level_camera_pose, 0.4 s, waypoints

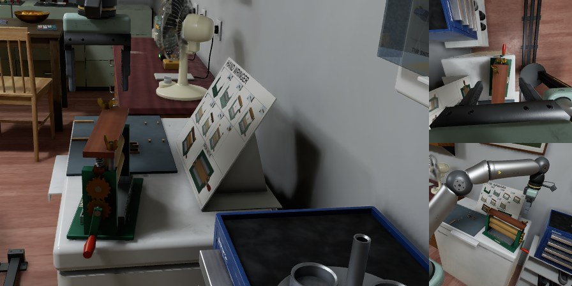R -193 245 910, 1 100 -1, -97 0 -23, 80. Base. Camera 563, 2 36 93, 100 -6 0
R452561478501600499403500477080 B500500500

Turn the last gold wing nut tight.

done
